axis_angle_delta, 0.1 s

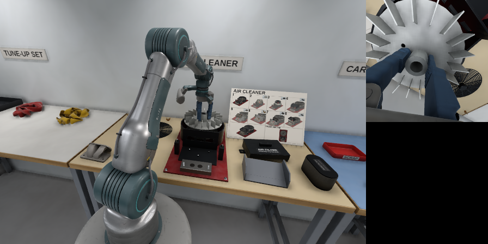R 471 -393 132, -1 1 -100, 7 100 1, 38. Base. Camera -322 -41 536, 85 -27 -45, -29 -96 2

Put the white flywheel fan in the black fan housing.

position: -0.1 0.0 -0.6; rotation: -0.97 -0.19 0.13 0.1; gripper: 0.1
base: 0.0 0.0 0.0
